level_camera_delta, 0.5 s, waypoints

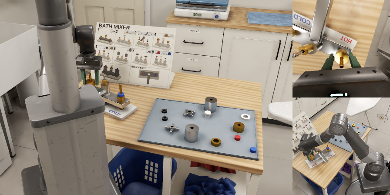R -255 647 1238, 0 100 0, -99 0 12, 48. Base. Camera 737, 0 51 86, 100 0 0

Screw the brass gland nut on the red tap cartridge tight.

R499501500500549499486 B500500500
